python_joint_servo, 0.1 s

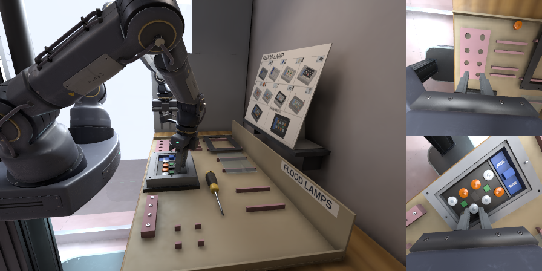R joints 6 56 36 104 -51 55 -87, 396 -28 55, -15 8 -98, 50 87 0, 21. L joints 15 17 11 126 -36 42 -66, 345 253 120, 0 0 -100, 100 0 0, 25. Torso joints 529. Base. Camera 369 -672 365, 15 94 -30, 99 -15 2
right.servo_j([0.097, 0.978, 0.629, 1.822, -0.899, 0.967, -1.519])
right.gripper.move(0.021)
left.servo_j([0.267, 0.290, 0.197, 2.200, -0.629, 0.735, -1.160])
left.gripper.move(0.025)
torso.move(0.529)
base.move(0.000, 0.000, 0.000)

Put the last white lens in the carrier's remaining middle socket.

right.servo_j([0.097, 0.988, 0.620, 1.822, -0.909, 0.956, -1.516])
right.gripper.move(0.018)
